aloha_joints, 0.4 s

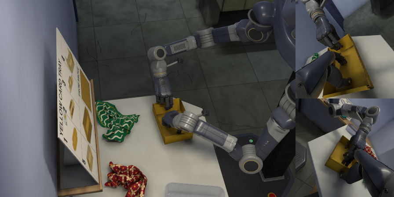R joints 39 53 -65 73 91 -83 -72, 488 -100 35, -1 17 -98, -8 98 17, 22, tips 16 30 123, 24 67 125, 6 68 124, -10 40 64, -21 39 58. L joints 17 33 -39 87 48 -85 -43, 477 23 16, 0 0 -100, -29 96 -1, 50, tips 15 -14 124, 24 -79 126, 6 -80 125, -10 -40 66, -22 -39 59. Torso joints 531. Base. Camera 765 977 1484, -11 -61 -79, -99 16 1
[0.288, 0.572, -0.682, 1.524, 0.837, -1.489, -0.743, 0.52, 0.015, -0.014, 0.124, 0.024, -0.079, 0.126, 0.006, -0.080, 0.125, -0.010, -0.040, 0.066, -0.022, -0.039, 0.059, 0.686, 0.917, -1.140, 1.283, 1.594, -1.449, -1.251, 0.23, 0.016, 0.030, 0.123, 0.024, 0.067, 0.125, 0.006, 0.068, 0.124, -0.010, 0.040, 0.064, -0.021, 0.039, 0.058, 0.531, 0.000, 0.000, 0.000]

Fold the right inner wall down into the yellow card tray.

[0.296, 0.546, -0.684, 1.494, 0.840, -1.460, -0.787, 0.37, 0.010, -0.019, 0.124, 0.024, -0.080, 0.125, 0.006, -0.079, 0.125, -0.010, -0.040, 0.066, -0.021, -0.039, 0.059, 0.668, 0.934, -1.140, 1.240, 1.598, -1.471, -1.293, 0.14, 0.015, 0.036, 0.122, 0.024, 0.063, 0.125, 0.006, 0.064, 0.124, -0.010, 0.040, 0.063, -0.021, 0.040, 0.056, 0.529, 0.000, 0.000, 0.000]
